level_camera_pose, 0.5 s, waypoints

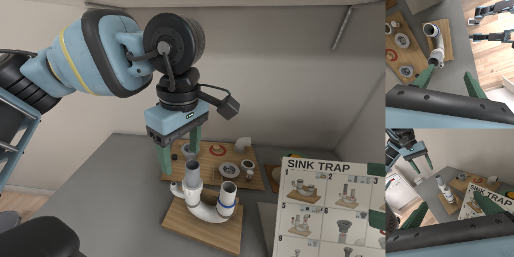R 275 206 147, -68 40 61, 68 4 73, 110. L -24 231 247, -1 100 1, -65 0 -76, 72. Base. Camera 547, 0 55 84, 100 0 0
R569552287432540561568504573110 L494558312499600501435500424072 B500500500

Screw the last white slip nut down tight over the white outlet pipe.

B501500443
